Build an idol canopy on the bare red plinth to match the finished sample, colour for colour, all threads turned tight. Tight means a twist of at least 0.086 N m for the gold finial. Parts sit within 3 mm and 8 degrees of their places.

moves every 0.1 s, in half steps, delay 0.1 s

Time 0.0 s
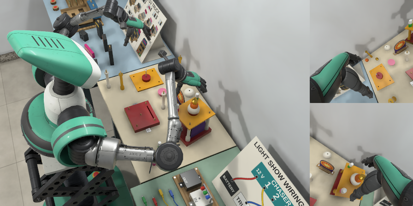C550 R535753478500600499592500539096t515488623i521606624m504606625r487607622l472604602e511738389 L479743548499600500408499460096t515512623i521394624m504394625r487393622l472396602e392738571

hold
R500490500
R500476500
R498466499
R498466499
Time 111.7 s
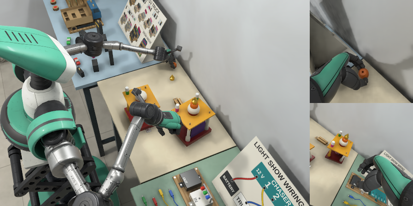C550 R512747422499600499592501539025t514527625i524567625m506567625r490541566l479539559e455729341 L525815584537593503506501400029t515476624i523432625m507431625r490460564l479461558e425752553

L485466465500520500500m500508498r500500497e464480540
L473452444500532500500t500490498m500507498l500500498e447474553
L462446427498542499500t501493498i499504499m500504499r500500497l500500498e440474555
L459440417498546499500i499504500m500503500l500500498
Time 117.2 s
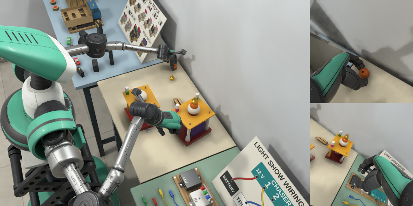C550 R512747422499600499592501539025t514527625i524567625m506567625r490541566l479539559e455729341 L525815580520598498488501401032t515478625i524430626m507432625r490460566l479461560e429750549

Lt501489498i499505499m499503499r500500497l500499498
L499504496t501487497i499506498m500505498l501500497
L494492487498506499500i499506498m500506498r500500497l501499497e491488520
L487476476498512499500i499507499r500500497l501499497
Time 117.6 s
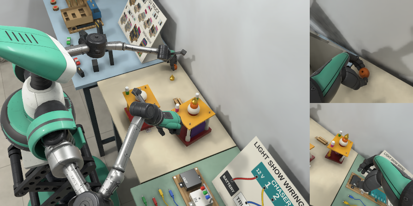C550 R512747422499600499592501539025t514527625i524567625m506567625r490541566l479539559e455729341 L525815580520598498487501401029t515475624i524430625m506432624r490460564l479461557e429750549

L480460461498520499500r500500497
L472452443498528499500r500500497l500500498
L466448435500534500500r500500497l500500498
L467448433499536502500
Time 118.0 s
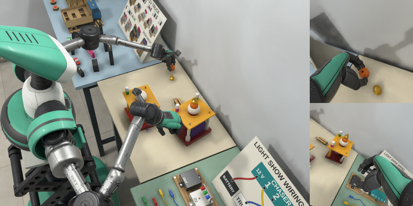C550 R512747422499600499592501539025t514527625i524567625m506567625r490541566l479539559e455729341 L520807570520598494471500404028t515476624i524431626m506433624r490460560l479460555e421746559

L467448431499536502500r500499497l500499498
L465448430500536500500
L465448430500538500500
L465448430497538501500m500505499r499499499l500499498e469474521
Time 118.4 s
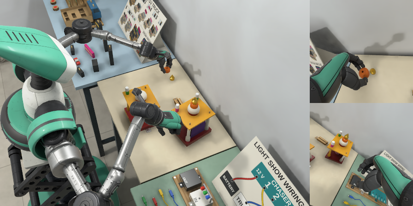C550 R512747422499600499592501539025t514527625i524567625m506567625r490541566l479539559e455729341 L513795554518598490446501416028t515476624i524431626m506433624r490459557l479459552e411742566

L465446430497536501500
L466446428499536502500
L468448429500538500500r500498499
L467448431500538500500
